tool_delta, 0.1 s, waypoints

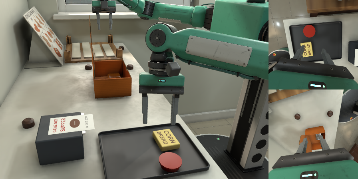R -137 206 1114, 6 94 -33, 98 0 18, 44. L 73 327 503, 0 97 -25, -100 1 3, 62. Base. Camera 421, 1 43 90, 100 -2 0

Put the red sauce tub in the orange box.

R500500500 L565474520499504503500 B500500500
